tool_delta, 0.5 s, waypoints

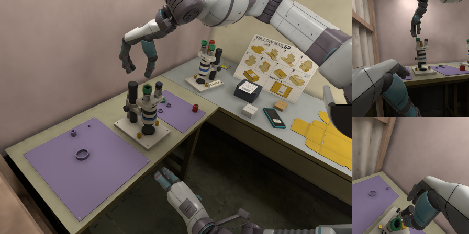R -81 329 601, 0 100 0, -92 0 40, 44, tips 22 26 153, 34 90 155, 9 90 155. L 87 605 341, -5 73 68, 78 46 -43, 119, tips 21 14 152, 30 -130 154, 6 -130 154. Base. Camera 636, 8 65 75, 99 -13 0

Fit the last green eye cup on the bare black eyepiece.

R474502494500500508506t500497500i500503500m500503500 L500500500t500500500i500500500m500500500 B500500500
